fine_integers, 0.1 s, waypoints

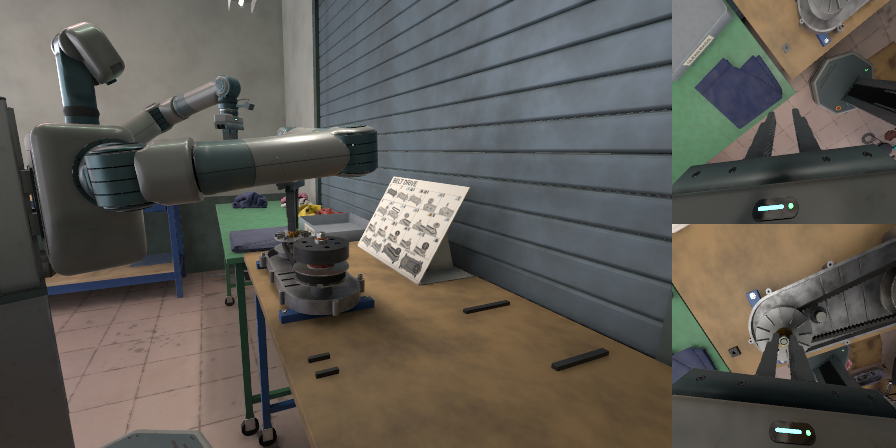R 542 -91 958, 0 0 -100, -80 -60 0, 18. L 518 230 1141, 0 0 -100, -80 -60 0, 31. Base. Camera -72 -932 1188, 67 71 -21, 72 -69 -1
54241,-9144,95844,-28118,14007,32,1819,51811,22977,114111,28072,-14087,-4,3147,0,0,0

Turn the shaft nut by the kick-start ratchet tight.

54252,-9130,95857,-20504,23817,30,15,51915,22877,114148,28097,-14096,-3,3147,-13,-70,-4
